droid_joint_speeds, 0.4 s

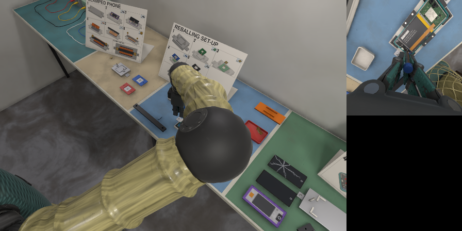R joints 136 39 27 104 -58 -58 -61, 736 -322 97, -1 0 -100, -99 -12 1, 8. Torso joints 547. Base. Camera 218 -550 856, 52 26 -81, 44 -90 -1

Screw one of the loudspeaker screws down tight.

[0.03, -0.11, -0.13, -0.05, 0.16, 0.09, 0.63, 0.94, 0.000, 0.000, 0.000, 0.000]
